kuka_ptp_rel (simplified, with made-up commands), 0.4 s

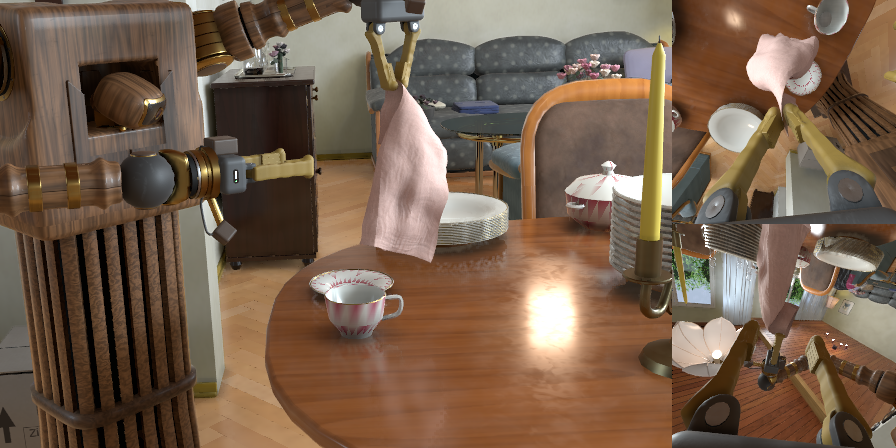R joints 64 39 99 107 -22 -11 89, 469 47 236, 21 98 -4, -98 21 0, 60. L joints 115 43 83 89 -73 -99 34, 498 244 332, 0 0 -100, -21 -98 0, 2. Torso joints 398. Camera 1317 -727 450, -68 69 -26, 72 69 -4

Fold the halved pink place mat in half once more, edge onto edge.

R: PTP_REL {A1 0.40, A2 -4.90, A3 -4.42, A4 8.40, A5 0.02, A6 23.91, A7 -1.49}
L: PTP_REL {A1 0.39, A2 -0.45, A3 -0.75, A4 -0.37, A5 0.42, A6 0.58, A7 5.02}
L: GRIP(0.4)
